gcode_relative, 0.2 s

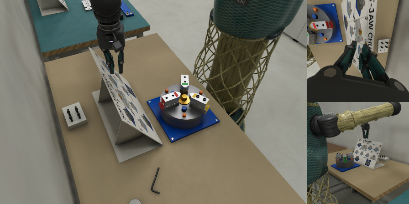R 777 -212 316, 0 1 -100, 65 -76 -1, 18. Base. Camera 1197 246 832, -53 -37 -76, -58 81 1

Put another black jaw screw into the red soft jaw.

G91 G1 X30.4 Y-49.9 Z11.8 A0.0 B-0.1 C3.2 S17.7
